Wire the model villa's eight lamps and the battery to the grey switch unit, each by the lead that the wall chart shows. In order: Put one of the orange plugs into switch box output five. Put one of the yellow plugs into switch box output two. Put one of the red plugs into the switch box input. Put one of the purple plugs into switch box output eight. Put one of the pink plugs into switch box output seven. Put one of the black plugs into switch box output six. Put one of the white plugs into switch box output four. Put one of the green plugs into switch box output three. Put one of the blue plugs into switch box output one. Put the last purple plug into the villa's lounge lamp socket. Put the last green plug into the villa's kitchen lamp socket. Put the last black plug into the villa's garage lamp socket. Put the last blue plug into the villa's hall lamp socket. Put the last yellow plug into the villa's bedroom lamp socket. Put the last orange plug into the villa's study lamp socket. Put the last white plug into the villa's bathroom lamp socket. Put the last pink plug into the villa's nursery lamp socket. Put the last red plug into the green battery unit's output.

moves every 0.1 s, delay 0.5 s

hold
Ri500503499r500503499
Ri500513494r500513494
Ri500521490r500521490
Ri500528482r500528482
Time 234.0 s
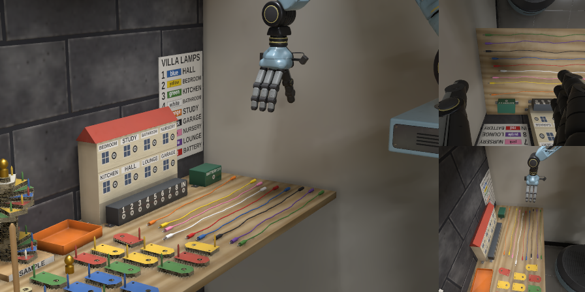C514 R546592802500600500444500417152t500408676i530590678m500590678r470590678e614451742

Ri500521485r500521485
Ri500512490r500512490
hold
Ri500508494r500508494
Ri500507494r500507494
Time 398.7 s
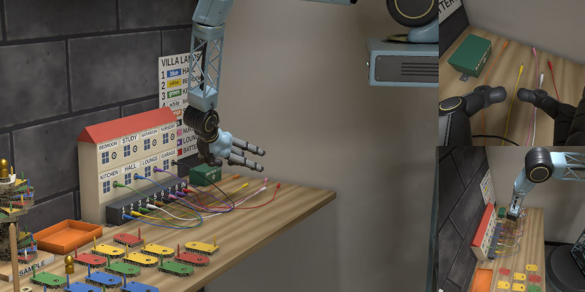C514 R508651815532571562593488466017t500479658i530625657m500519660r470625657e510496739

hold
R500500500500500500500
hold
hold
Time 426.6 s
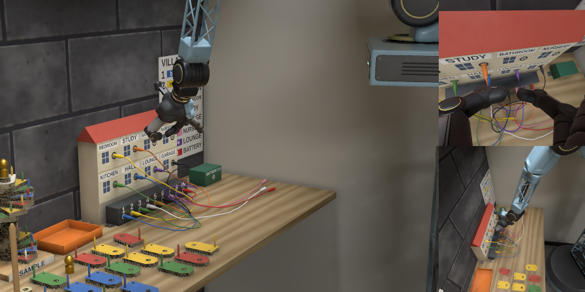C514 R461614773467575558578487561016t500479658i530626656m500519660r470625656e510454704

R551509528500527500500
R550517528499527500500
R547528528497525500500
R543538525496523500500
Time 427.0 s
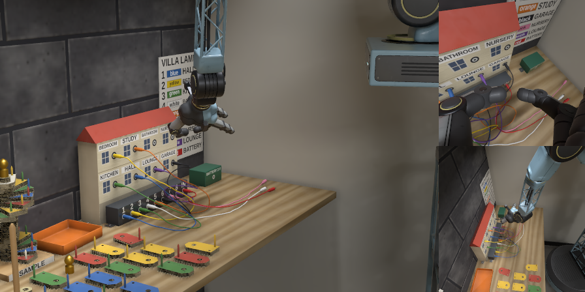C514 R482613784485565575595488530016t500479658i530624657m500519660r470625656e508458702

R538546522495520500500
R533552519495518501500
R531554518494517502500
R529555517494516502500
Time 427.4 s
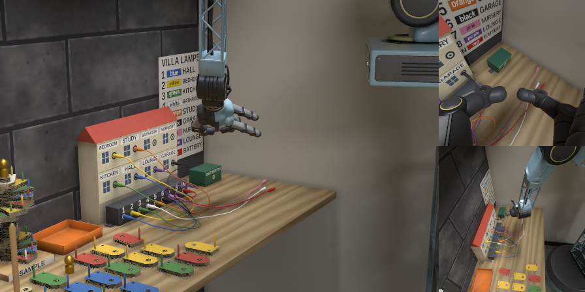C514 R503618796512565575599489494016t500479658i530625657m500519660r470625656e507464711

R528551517494514503500
R525547514495512503500
R519534511497509503500
R512522506498506502500
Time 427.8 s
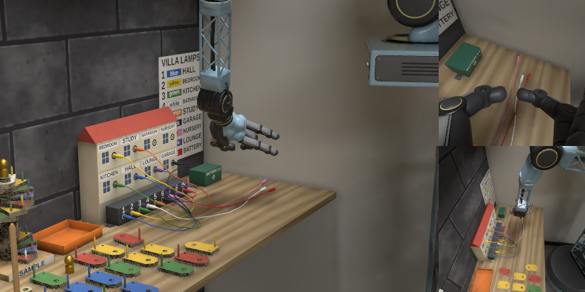C514 R518637804531570565594488468016t500479658i530625657m500519660r470625656e509480730

R505509503
R502503501499501500500
hold
hold
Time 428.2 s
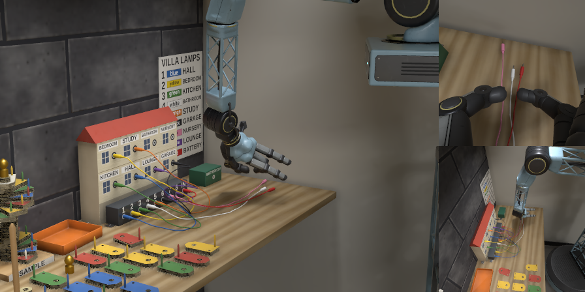C514 R529657810540575553586488451016t500479658i530625657m500519660r470625656e514495747

hold
R501503502
R504506506
R508511511
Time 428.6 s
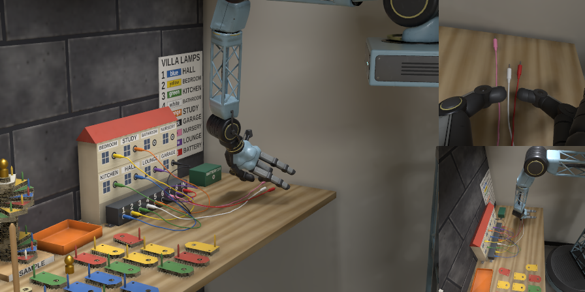C514 R532661812542576550584488448016t500479658i530625657m500519660r470625656e516497749

R509515515
R510519516
R509520514e503520505
R506516510
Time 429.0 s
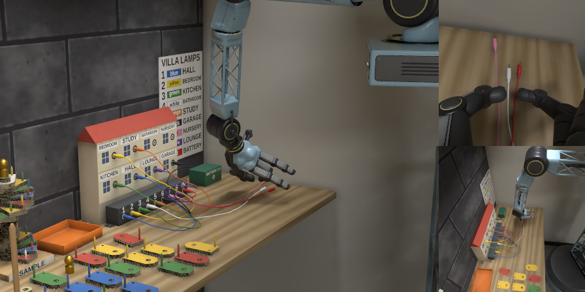C514 R532662812542576550584488448016t500479658i530625657m500519660r470625656e516498750

R503512504
R501506501
hold
hold
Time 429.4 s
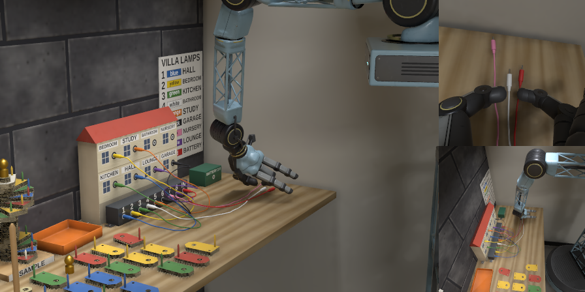C514 R535668818542576550584488447016t500479658i530625657m500519660r470625656e518505754

hold
Rt500502501m500498500
Rt500505500m500495500
Rm500495500
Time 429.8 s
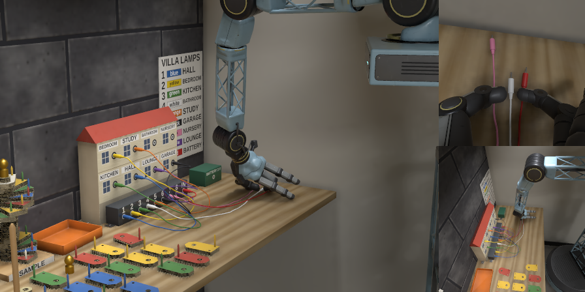C514 R536672820541576550584489448016t500480658i530625657m500518660r470625656e519508754

Rt500504500m500495500
Rt500503501m500495500
Rt500503501m500495500
Rt500503501m500495500
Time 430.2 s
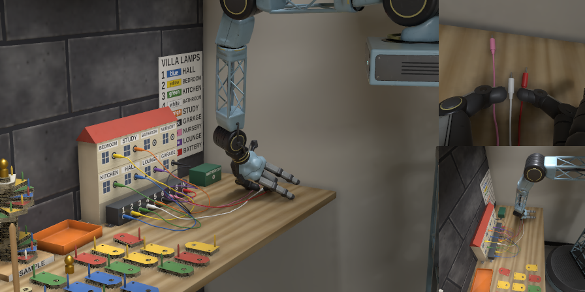C514 R536672820541576550584489448013t500481658i530625657m500517660r470625656e518508754

Rt500500499m500498499r500499501
Rt500507495i500496503m500487492r500496504
Rt500514491i500493506m500477484r500493506
Rt500518489i500493506m500472480r500493506
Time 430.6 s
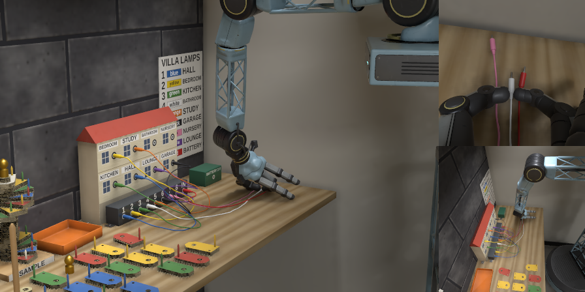C514 R536672820541576550584489448004t500485658i530625657m500512661r470625656e518508754

Ri500492506r500492506
Ri500492506r500492506
Ri500492506m500472480
Ri500492505r500492506
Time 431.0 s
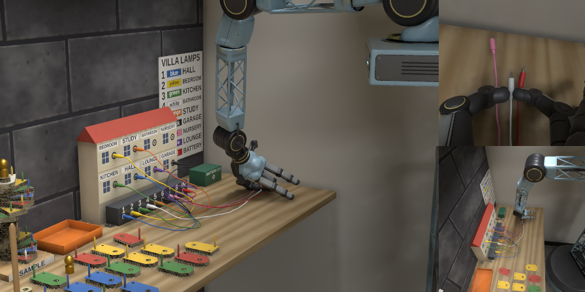C514 R536672820541576550584489448003t500485658i530621660m500511661r470623658e519508754

Rt500519488i500498501r500499501
Ri500514489r500510491
Ri500515489r500513488
Ri500514489r500513488
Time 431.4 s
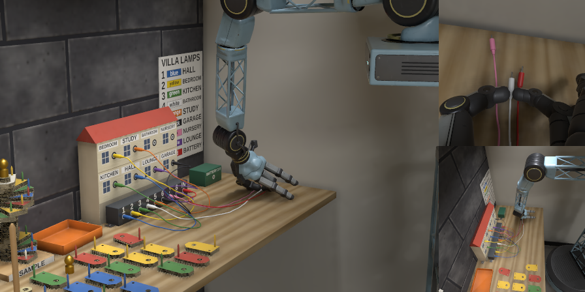C514 R536672820542576550584488448003t500485659i530612667m500511661r470619661e519508754

Ri500507494m500471479r500504496
Rr500497503
Rr500495505
hold
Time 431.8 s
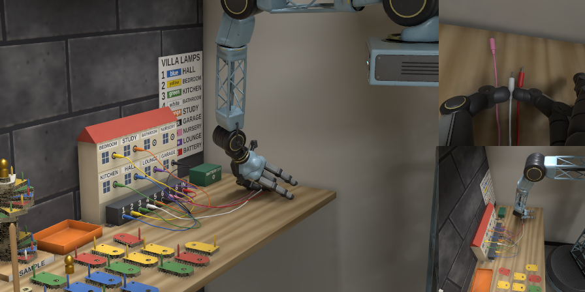C514 R536672820542576550584488448003t500485659i530619662m500511661r470626655e519508754

hold
hold
R499495498500499500500
R496486494500498500500
